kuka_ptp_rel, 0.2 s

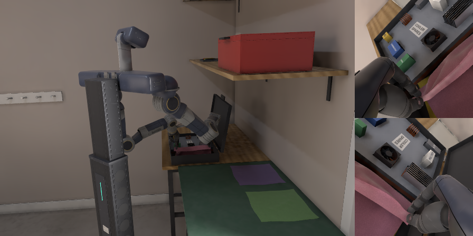R joints 13 52 -55 49 57 -54 -29, 634 -54 80, -1 -2 -100, 67 74 -2, 0, tips 12 40 125, 17 53 126, 6 44 64, -10 43 57, -22 41 52. L joints -28 14 1 91 -30 -86 58, 485 102 80, -1 -3 -100, -83 -56 3, 0, tips 15 -35 125, 18 -49 125, 6 -45 64, -10 -43 57, -21 -41 52. Torso joints 665. Base. Camera -807 -1072 721, 72 65 -25, 66 -75 -4

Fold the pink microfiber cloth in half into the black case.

R: PTP_REL {A1 0.40, A2 0.84, A3 -2.96, A4 -0.29, A5 0.05, A6 -1.44, A7 1.84}
L: PTP_REL {A1 -0.13, A2 0.23, A3 0.52, A4 -0.54, A5 2.77, A6 -1.00, A7 -0.06}
